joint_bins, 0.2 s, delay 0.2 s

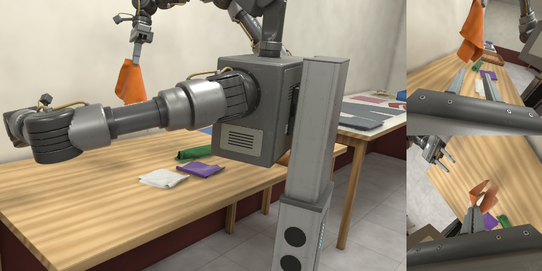R joints 142 5 -130 81 -32 61 -40, 537 -16 1210, -5 31 -95, 74 -62 -24, 2. L joints 72 54 -81 85 -24 63 58, 549 211 1026, -12 -99 -7, -99 12 0, 41. Torso joints 702. Base. Camera -280 1061 1346, 42 -86 -28, -89 -46 7

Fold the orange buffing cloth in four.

127 125 123 125 136 135 109 0 128 129 129 130 128 128 129 96 128 128 128 128
